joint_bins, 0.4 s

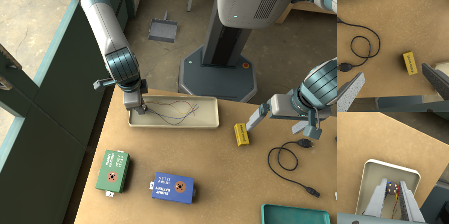R joints -52 123 52 92 115 -83 108, 595 -433 30, -2 10 -100, -99 -16 0, 27. L joints 114 4 -97 59 113 -98 55, 685 -17 135, 0 0 -100, 0 -100 0, 128. Torso joints 502. Camera 942 -328 772, -41 -1 -91, -6 100 2

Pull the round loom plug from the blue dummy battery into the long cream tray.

128 128 128 128 128 128 128 113 128 128 128 128 128 128 128 255 128
